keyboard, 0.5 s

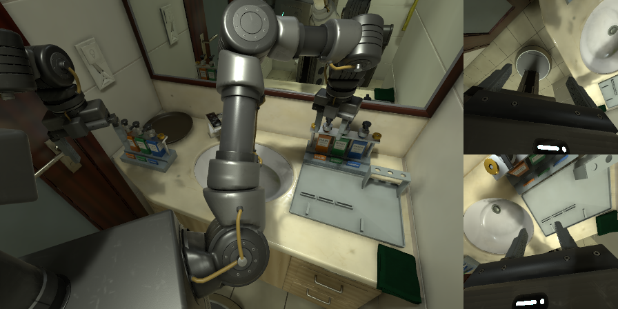R 254 445 515, 0 100 0, 79 0 -62, 55. L -354 347 388, 0 100 0, 95 0 31, 110. Base. Camera 690, -6 71 70, 100 9 0

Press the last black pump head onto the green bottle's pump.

esc
